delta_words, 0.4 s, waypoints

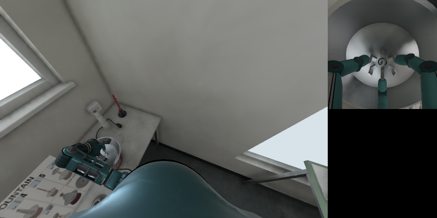R -380 696 197, 0 100 0, -6 0 -100, 56, tips 0 -36 152, 32 18 152, -31 18 152. Base. Head 0 51. Camera 838, 0 78 63, 100 0 0

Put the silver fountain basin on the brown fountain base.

R right 1 down 11 close 15t500522492i474482488m526484488 B500500500
